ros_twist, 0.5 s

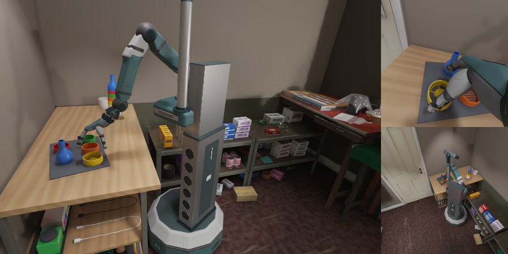R 166 540 895, -32 34 -88, 72 69 0, 96, tips 15 -12 123, 21 106 124, 4 106 125. Base. Camera -735 936 1403, 57 -72 -40, -76 -64 6

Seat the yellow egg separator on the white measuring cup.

twist: {linear: {x: 0.014, y: -0.001, z: -0.029}, angular: {x: 0.03, y: 0.04, z: -0.07}}
gripper: {position: 0.096}
thumb: {thumb_x: 0.000, thumb_y: 0.000, thumb_z: 0.000}
index: {index_x: 0.000, index_y: 0.000, index_z: 0.000}
middle: {middle_x: 0.000, middle_y: 0.000, middle_z: 0.000}
cmd_vel: {linear: {x: 0.000, y: 0.000}, angular: {z: 0.000}}
